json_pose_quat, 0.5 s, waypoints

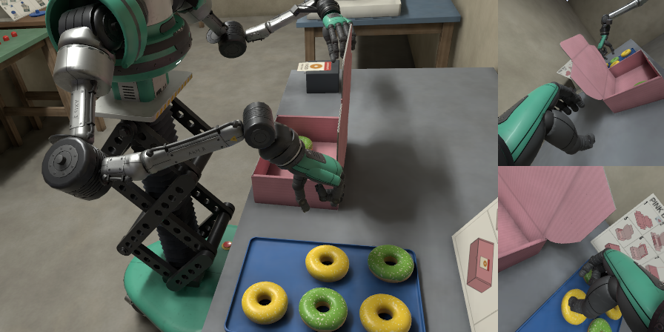R 497 -339 918, 0 -1 -100, 92 38 -1, 25, tips 15 19 124, 15 74 125, 6 44 74, -10 40 66, -21 39 60. L 476 258 983, 18 -47 -86, -29 81 -50, 50, tips 15 -14 124, 21 -79 125, 4 -79 126, -13 -80 122, -28 -82 109. Base. Camera 570 -962 1442, -26 78 -56, 96 25 -10
{"right": {"position": [0.497, -0.339, 0.918], "rotation": [0.001, 0.555, 0.832, -0.005], "gripper": 0.025, "thumb": [0.015, 0.019, 0.124], "index": [0.015, 0.074, 0.125], "middle": [0.006, 0.044, 0.074], "ring": [-0.010, 0.040, 0.066], "little": [-0.021, 0.039, 0.060]}, "left": {"position": [0.476, 0.258, 0.983], "rotation": [0.049, -0.165, 0.951, -0.256], "gripper": 0.050, "thumb": [0.015, -0.014, 0.124], "index": [0.021, -0.079, 0.125], "middle": [0.004, -0.079, 0.126], "ring": [-0.013, -0.080, 0.122], "little": [-0.028, -0.082, 0.109]}, "base": [0.000, 0.000, 0.000]}

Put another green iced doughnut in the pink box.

{"right": {"position": [0.607, -0.390, 0.906], "rotation": [0.004, 0.539, 0.842, -0.003], "gripper": 0.024, "index": [0.015, 0.075, 0.125], "little": [-0.021, 0.039, 0.059]}, "left": {"thumb": [0.015, -0.015, 0.124], "index": [0.021, -0.079, 0.126], "middle": [0.004, -0.079, 0.125], "ring": [-0.013, -0.081, 0.122], "little": [-0.027, -0.081, 0.109]}}
